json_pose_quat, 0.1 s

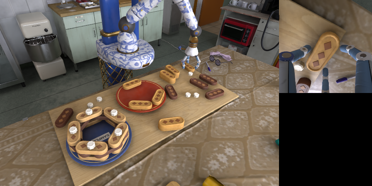R 354 342 33, 0 -1 -100, 13 99 -1, 86, tips 0 -51 147, 44 26 147, -44 25 147. Base. Camera 1100 -638 706, -64 45 -62, 58 81 -1
{"arm": {"position": [0.354, 0.342, 0.033], "rotation": [0.000, 0.064, 0.998, -0.003], "gripper": 0.086, "thumb": [0.000, -0.051, 0.147], "index": [0.044, 0.026, 0.147], "middle": [-0.044, 0.025, 0.147]}, "base": [0.000, 0.000, 0.000]}

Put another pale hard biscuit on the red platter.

{"arm": {"position": [0.353, 0.341, 0.028], "rotation": [0.001, 0.064, 0.998, -0.002], "gripper": 0.087, "middle": [-0.045, 0.026, 0.147]}}
